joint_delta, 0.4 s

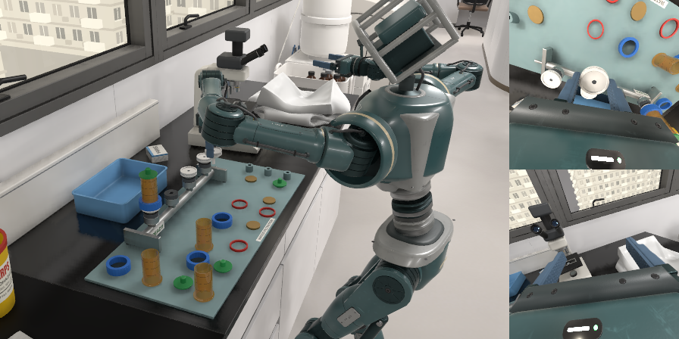R joints 70 103 -70 127 1 -24 -87, 492 -427 1195, 100 1 -1, 1 -100 1, 110. L joints 106 41 -100 90 -77 91 -108, 502 201 1046, -1 -2 -100, -39 92 -1, 50. Torso joints 405. Base. Camera -373 1225 1662, 51 -73 -45, -81 -59 3

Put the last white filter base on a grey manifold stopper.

R497500507500509500494500 L515565484407489525343491 T498
